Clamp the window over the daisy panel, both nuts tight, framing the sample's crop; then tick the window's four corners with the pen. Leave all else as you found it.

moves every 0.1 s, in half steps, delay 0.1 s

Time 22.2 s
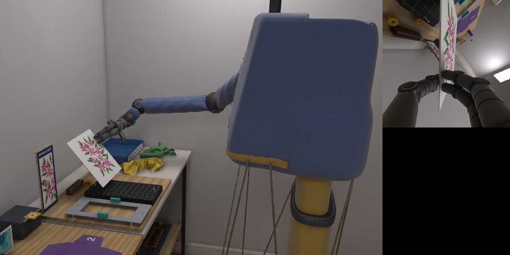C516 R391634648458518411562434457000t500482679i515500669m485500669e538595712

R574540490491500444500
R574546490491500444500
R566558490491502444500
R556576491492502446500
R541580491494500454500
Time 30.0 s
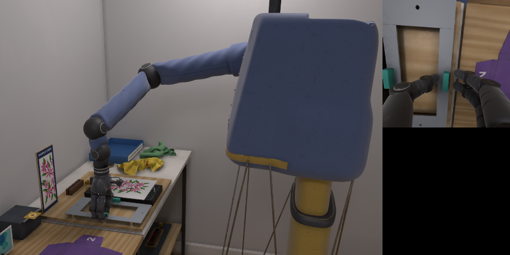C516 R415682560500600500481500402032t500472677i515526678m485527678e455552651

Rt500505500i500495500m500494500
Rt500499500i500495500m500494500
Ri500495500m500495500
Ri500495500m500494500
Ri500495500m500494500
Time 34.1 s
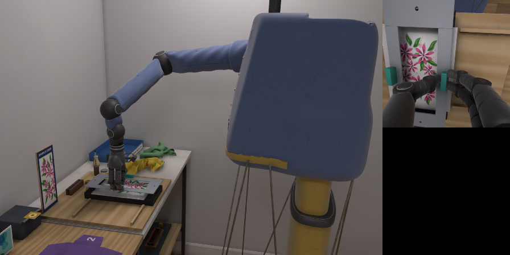C516 R424671601501600507481507402008t500479676i515509676m485509677e469539681

hold
hold
hold
R501500496502500499500
R501504496
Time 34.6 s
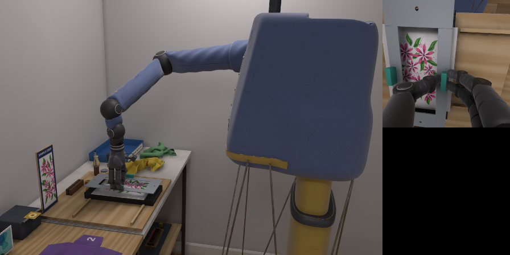C516 R424671601501600507481507402008t500479676i515509676m485509677e469539681

R501506496502500501500
R499506498
R502506499
R502506499
R501508498
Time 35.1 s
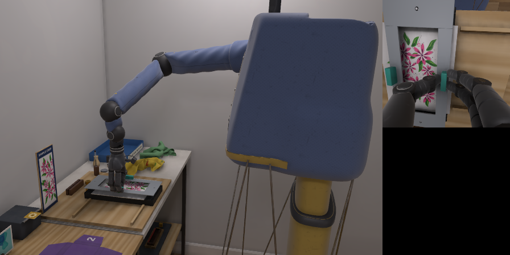C516 R424673601501600508481508402008t500479676i515509676m485509677e468541680

R501508498
R501506498
R501506498
R503506497
R503506497
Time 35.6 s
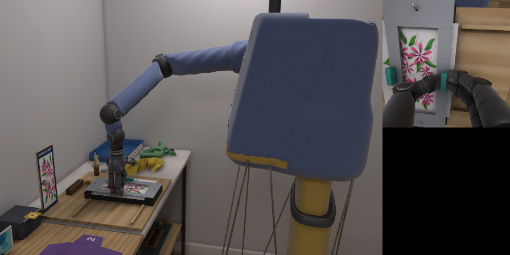C516 R423676601501600508481508402008t500479676i515509676m485509677e468543679

R501504498
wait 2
Rt500524488i500484492m500483491
R501496498t500512495i500498498m500497497
Rt500497500i500514501m500514501
R499490498t500491501i500519502m500519502
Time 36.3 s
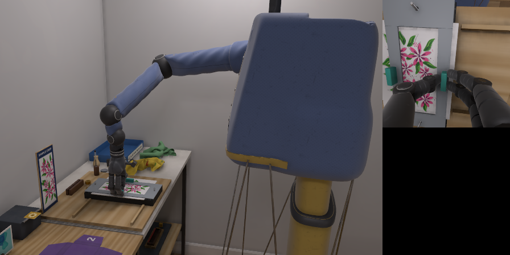C516 R424677600501600508481508402008t500479676i515510676m485510677e468543679

R498466499t500489502i500520502m500520502
R490444503t500492501i500511501m500511501
R473444514499502498500t500497500i500504500m500503500e500462508
R453454525498504499500i500499500e500466506
R430472540496508499500t500501500i500499500
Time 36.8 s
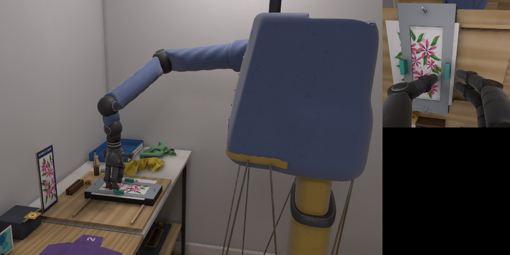C516 R419667603501600508480508402038t500469677i515530678m485530678e468537680

R412488551495512497500
R403496555493516498500
R401498556491516498500e493506489
R405496555492516500500e487504483
R412498549494514500500
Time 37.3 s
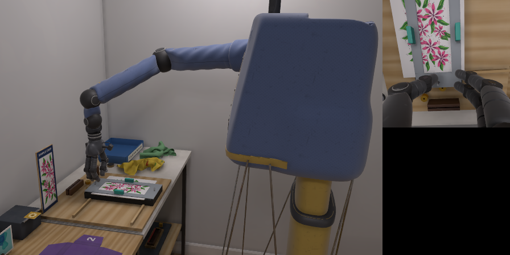C516 R397665616505600501469503405037t500470677i515529678m485529678e468535680

R432512539496510501500
R453528525
R478540512501502502500
R495542504
R501526498
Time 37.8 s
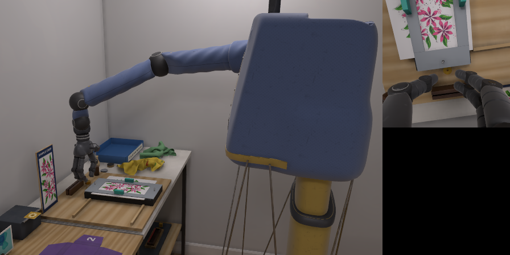C516 R380672626505600497461499408037t500470677i515529678m485529678e465540674

hold
hold
hold
R500514494501506487500t500502500i500499500m500498500
R498530492499508475500t500506498i500495499m500495499
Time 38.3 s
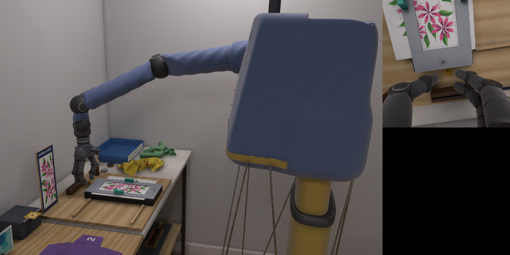C516 R380674626506600497461500408037t500470677i515529678m485529678e465542673

R499534490499506482500t500503499i500498499m500497499
R504530493t500499500i500499500m500501500
R512528497t500497501m500502500
R510522499502500499500i500501501
R506512498
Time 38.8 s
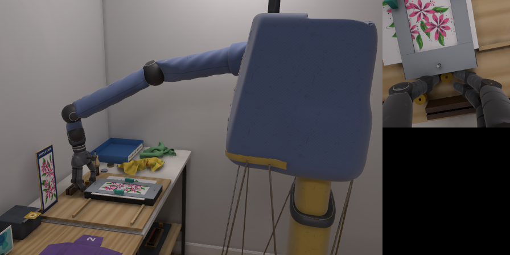C516 R380683625516599496457504410032t500472676i515527678m485527678e459550662

Rt500498501
Rt500498501m500500501
Rt500498501
Rt500503501i500496500m500498501
Rt500504500i500495500m500497501
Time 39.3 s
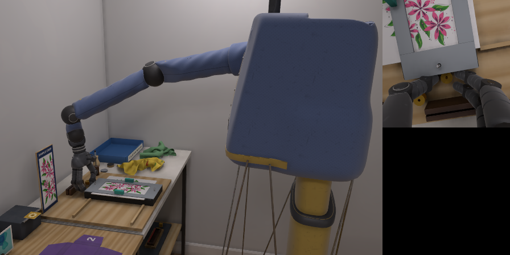C516 R380684625517599497458504409033t500471677i515527678m485526677e459550660

Rt500505500i500495500m500496501
R508504498t500506500i500494500
Rm500495500
Rt500502499i500497499m500498500
Rt500505498i500494498m500495499
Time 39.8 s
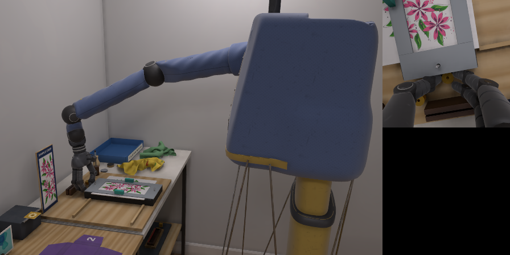C516 R380684624516599496457504410022t500478677i515524679m485523678e459550661

Rt500507497i500491497m500493498
R506502500t500507498
R504488499i500490497
R502472499i500491498m500499500e494484491
R499460498i500490497e495476495
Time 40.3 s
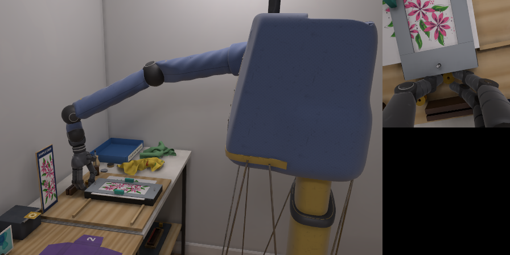C516 R380683625517599496457504410016t500481676i515523678m485518677e459550661

R495456497t500506498e491476490
R492462488e486476479
R486468479t500504499i500492498m500501501e480472466
R484480471e481486460
R482492465e481502453
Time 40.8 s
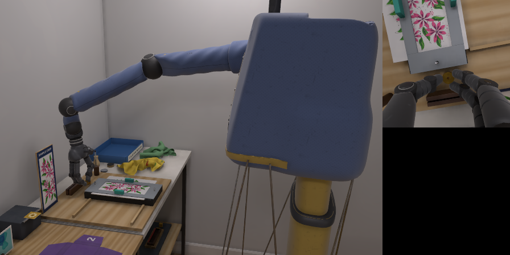C516 R377674622517599497457504410017t500481676i515522678m485518677e457542659

R481498462t500502499i500495498
R482496464i500496499
R483496461
R484498463
R488510470
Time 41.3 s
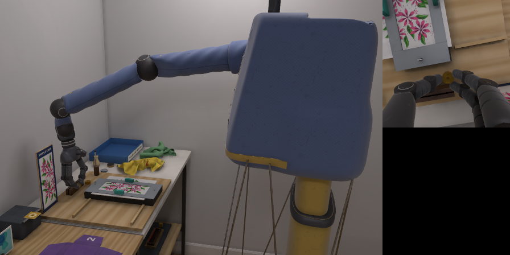C516 R372674614517599497457504410018t500480676i515522679m485519678e452542649

R494522479
R499532488
R499536496
R501534498
R503528497
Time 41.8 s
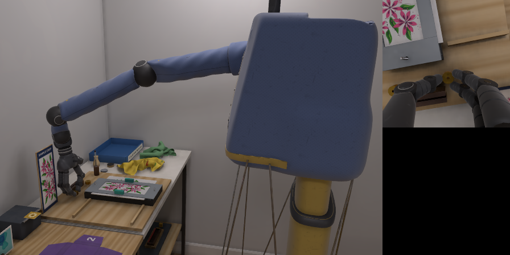C516 R370682609517598497457504410018t500480676i515522679m485519678e450548640

R502514499
hold
Rt500504499i500495498
Rt500505499i500494498m500500501
R501498498500500500500t500506498i500493498m500499500
Rt500505498
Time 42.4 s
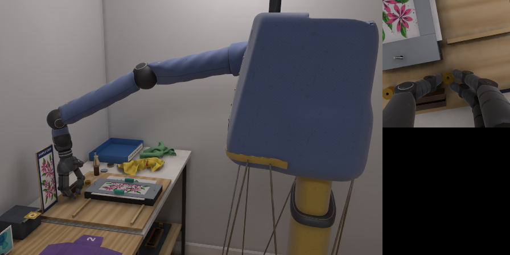C516 R369684609516599497458504410017t500480676i515522678m485518677e451551639

hold
hold
R503496497
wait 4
Rt500502499i500497499
Rt500499500i500501500
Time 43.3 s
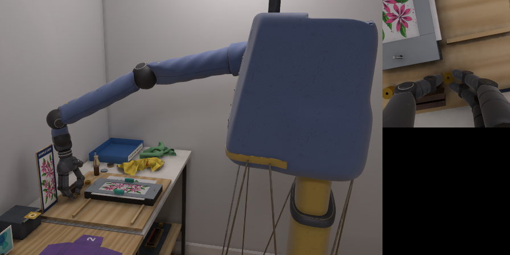C516 R369684609516599496458504410017t500481676i515522678m485517677e451550639

Rt500498500i500502500m500502500
Rt500497500i500503500m500503500
Rt500496500i500504500m500505500
Rt500494500i500505499m500507500
Ri500503500m500507501
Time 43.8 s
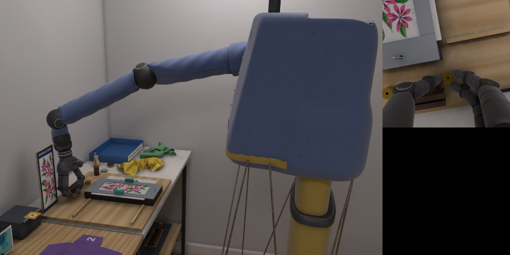C516 R369684609517599496458504410023t500477676i515525679m485520677e451550639

Rt500496501i500501500
Rm500504501
hold
R508502498502500506500m500504501
R514506496504500515500
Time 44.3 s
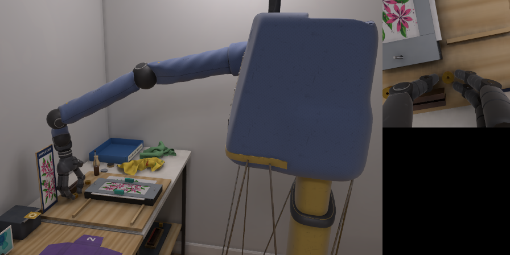C516 R369684609516599496458504410033t500471677i515528678m485526677e451550639

R517506495503500520500
R517506493504500522500m500503502
R512504492502500516500m500503502
Rm500503501
Rt500499500
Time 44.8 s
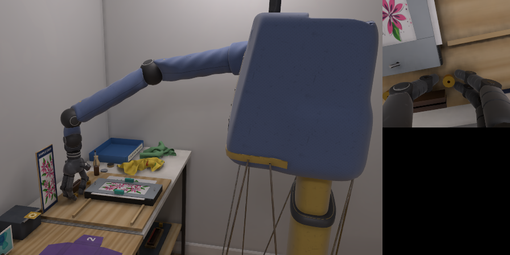C516 R372685608500600500457500410034t500472677i515528678m485528679e456548656

R501504496500500500500
hold
Rt500501500i500499500m500500501
R503502497t500505500i500495500m500495500
R503500497m500494500
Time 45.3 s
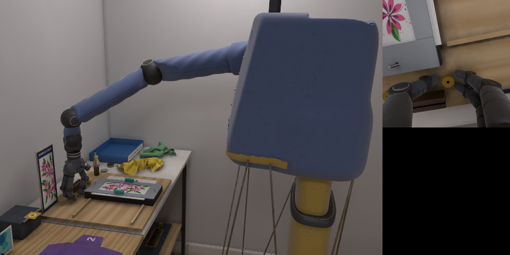C516 R372685608500600500457500410035t500471677i515528678m485529678e456548656

Rt500505500i500495500m500494500
R501500498t500505500i500495500m500494500
R501488498t500505500i500495500m500494500
R501468498500498500500t500505500i500495500m500494500
R501456498500486500500t500501500i500495500m500498499
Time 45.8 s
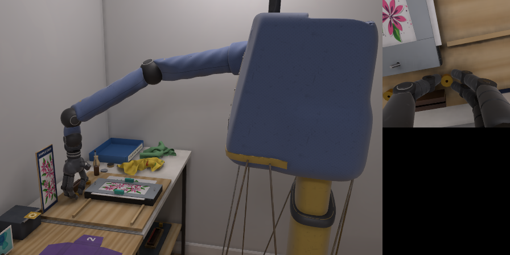C516 R372683608500600500457500409020t500477677i515519678m485521679e457548657

R503456497500466500500i500495500m500499499
R504462499500444500500i500495500e493460498
R506466498500426500500i500495500e490450492
R507470502500416500500i500494499
R509474504500412500500i500494499
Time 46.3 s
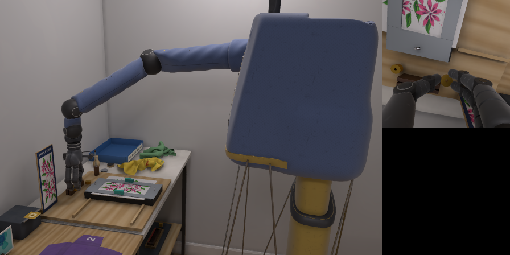C516 R373673608500600500505500400017t500477677i515512678m485521679e456536659

R514478505502410499500t500503499i500499500m500498499
R512480507502410501500t500507498i500498499m500494498e491454490
R514486506500410500500t500511496i500495498m500491497e491456490
R515488508500408500500t500512495i500493496m500489496e495458489
R515490510500408500500t500511496i500495497e495456489
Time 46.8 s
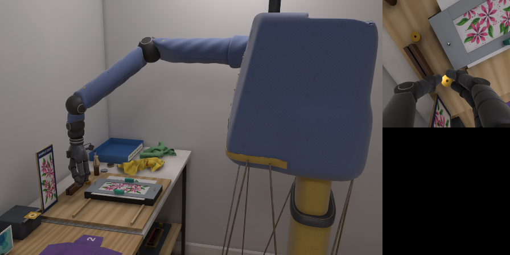C516 R376669611500600500579500439011t500480676i515507677m485521678e455522658

R517492510500410500500i500497499m500487496
R515494510500410500500
R517496510500410500500
R515496510502410501500e493462473
R517496510502408499500e492464469
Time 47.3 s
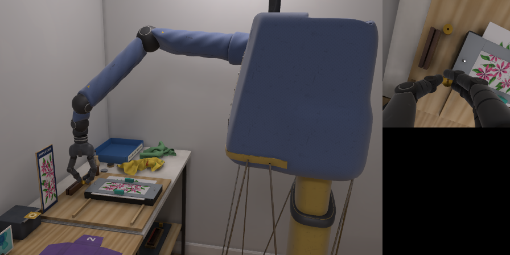C516 R380668615500600500598500521008t500482676i515503675m485522679e454510655

R517494510500408500500e493470473
R519496509500410500500e498478486
R520498513501410502500e504492505
R521498517500410500500i500499499m500485495e507502517
R522496519500418500500e510510528
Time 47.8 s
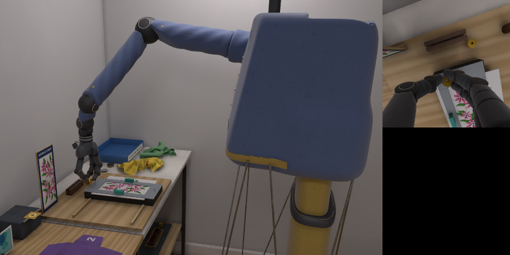C516 R385668618500600500546500589008t500482676i515503675m485522679e454500651

R523498517500428500500e513522540
R523502517500446500500e514532544
R520508513500468500500e513538540
R514510506500486500500e507534525
Re500520506
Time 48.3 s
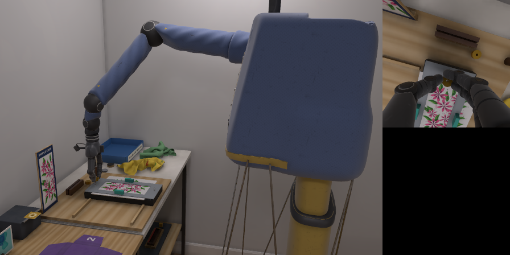C516 R390670623500600500497500600008t500482676i515502674m485522679e458504662

hold
R501496498
hold
hold
hold
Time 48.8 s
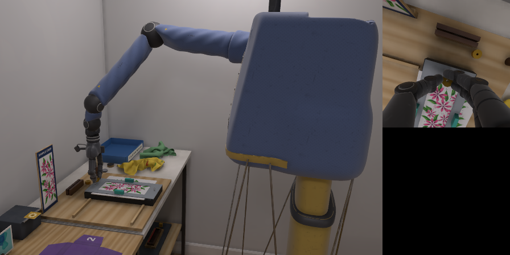C516 R390670623500600500496500600008t500481676i515502674m485522679e458505663

R500498500
hold
hold
R501496498502498501500
R503492497506498509500t500508497e506512513
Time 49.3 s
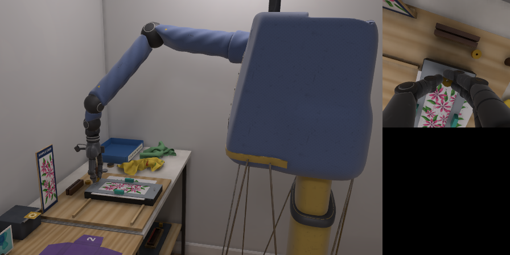C516 R390670624500600500496500600008t500481676i515502674m485522679e458505664

R505488496508500514500e515516531
R506490498511502518500e515524533
R503492497512500520500e512530528
R503496495512500520500e511532526
R499496498512500520500e511534524
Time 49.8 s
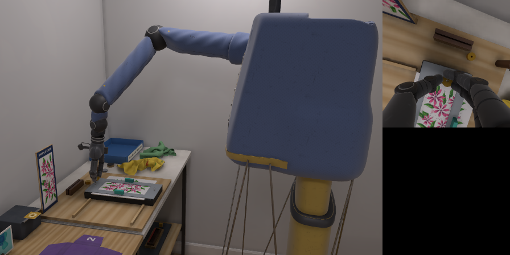C516 R391669624486599509496491599008t500481676i515502674m485522679e462508670

R499498496511500518500e511544524
R501500496511500518500e510546522
R500500500512500520500e508546521
R500502500511500518500e509546518
R498500501
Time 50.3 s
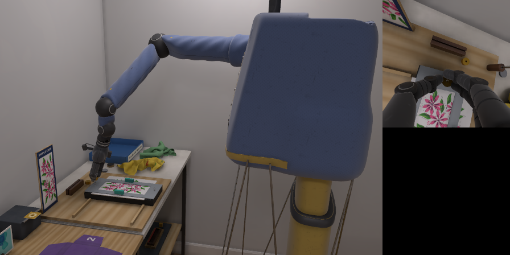C516 R390669624469593519499480598008t500481676i515502674m485522679e465518677

hold
Rt500508498m500484494
hold
hold
R503500495
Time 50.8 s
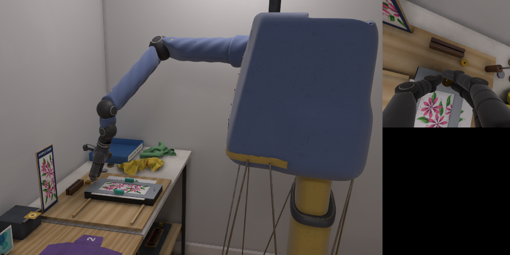C516 R389669624467592520499478598008t500481677i515502674m485521678e466521678

R503504495
R503506495
R501506496
R501508498
R501508498
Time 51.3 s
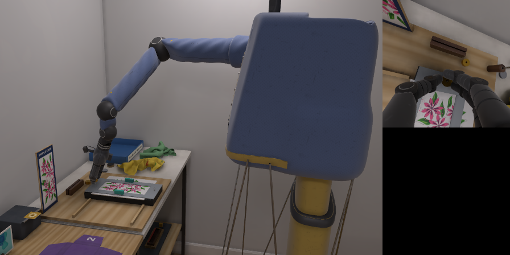C516 R389672624467592520499478598008t500480677i515502674m485521678e465522677

R501506498
R501506498
R501506498e504522507
R501506498e508528512
Rm500487495e506522507
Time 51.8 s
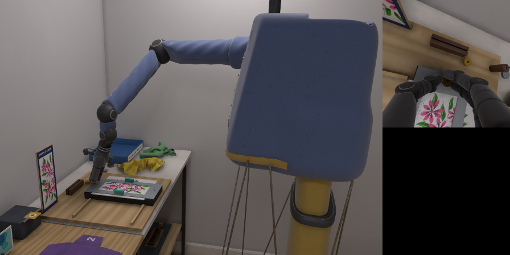C516 R389674624467592520499478598008t500481677i515502674m485521678e465525677

R501498498m500485495e497500497
hold
hold
hold
hold
hold
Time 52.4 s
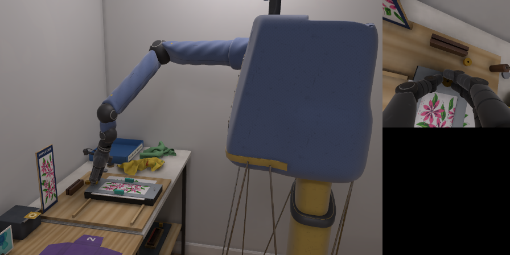C516 R389674624467592520499478598008t500481677i515502674m485522679e466526678

Rt500505498m500490497
Rt500501500m500498500
Rt500499500i500501500m500501500
Rt500497500i500503500m500502500
R501498498t500496499i500504500m500503499
Rt500494500i500511502m500505500
Rt500492500i500524503m500509499
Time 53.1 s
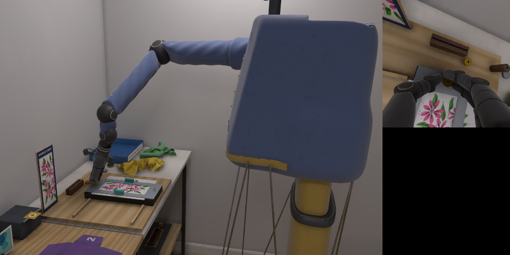C516 R389674624467592520499478598012t500479677i515503674m485524679e466526678

Rt500494500i500528503m500505499
Ri500517502m500500499
Ri500505501m500497500
R501496498499500498500i500498501
R501496498495500489500
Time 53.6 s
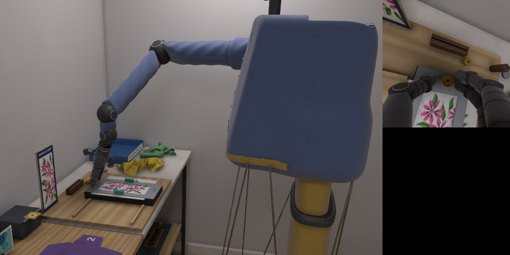C516 R389674624467592520499478598036t500471676i515530677m485530678e466526678

R500496500488500480500
R500496500485500477500
R500496500485500477500
R498498501487500476500
R498500501487500476500
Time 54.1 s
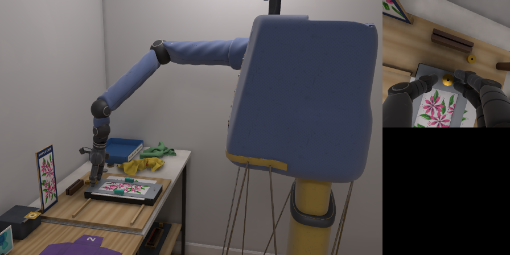C516 R390674624482598511496488599034t500471676i515527678m485528678e466526679

R499500498488500478500
R500500500489500482500
R502500499493500489500
hold
hold
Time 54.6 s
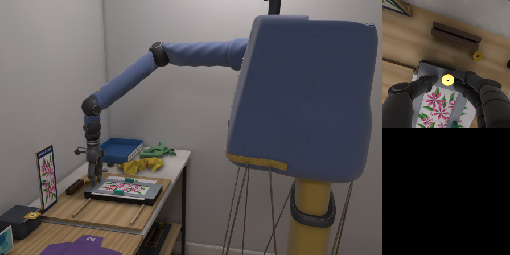C516 R389675624499600501496499600034t500471676i515527678m485528678e465528677

hold
R499496498t500504500i500495500m500495500
hold
R500498500t500504500i500495500m500495500
R500498500500504500500t500504500i500495500m500495500
R501498498500528500500t500504500i500495500m500495500
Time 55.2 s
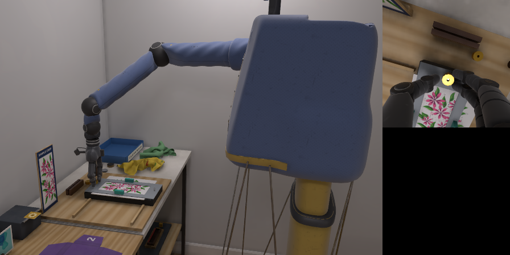C516 R389675624500600500495500600026t500475676i515523678m485523678e465528677

R499498498500554500500t500504500i500495500m500495500
R499498498500580500500t500504501i500500499m500500499
R499498498500596500500t500499500i500499499m500499499
R499498498500600500500t500503499i500497499m500496499
R500498500500602500500t500507497i500492498m500492498e510540506
